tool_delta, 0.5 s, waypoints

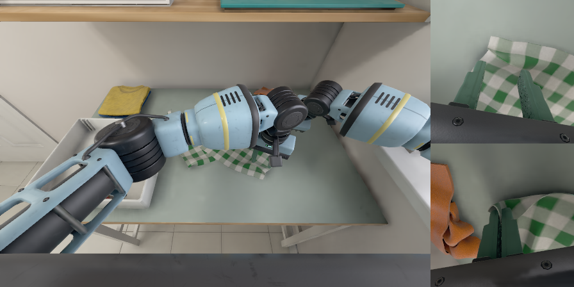R 285 453 456, 1 89 46, -19 46 -87, 2. L 146 435 269, 1 100 0, -92 1 40, 40. Base. Head 0 52. Camera 1279, 0 79 61, 100 0 0

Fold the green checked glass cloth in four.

R500500500500500500498 L504502515500500500500 B500500500
